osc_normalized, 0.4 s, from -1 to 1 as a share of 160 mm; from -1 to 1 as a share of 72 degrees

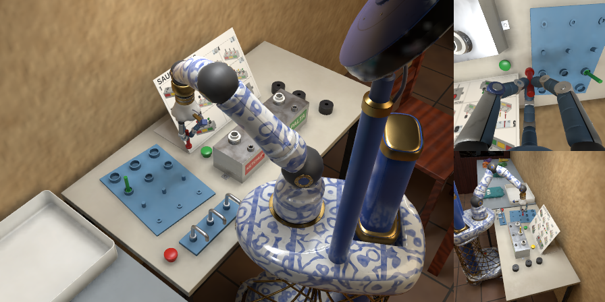R 433 -231 978, 1 0 -100, 94 34 1, 6, tips 0 -9 146, 10 6 145, -10 6 146. Base. Camera 90 937 2153, 13 -68 -72, -99 -17 -1

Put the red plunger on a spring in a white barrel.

[-0.493, -0.252, 0.211, -0.001, -0.001, -0.018, 0.83, 0.000, 0.000, 0.000, 0.000, 0.000, 0.000, 0.000, 0.000, 0.000, 0.000, 0.000, 0.000]
